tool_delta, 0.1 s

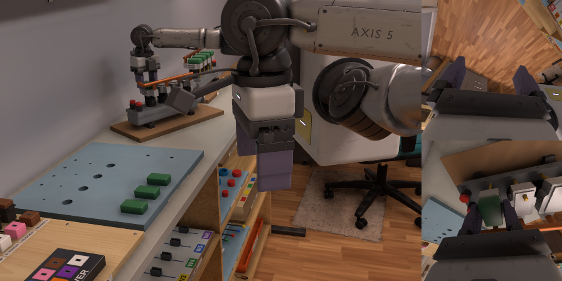R -252 410 1618, 0 100 -1, 75 1 66, 43. L 52 237 519, 0 100 0, -16 0 99, 94. Base. Camera 1476, -2 37 93, 100 5 0

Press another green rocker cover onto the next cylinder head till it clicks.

R500500492500500500506 L500500500
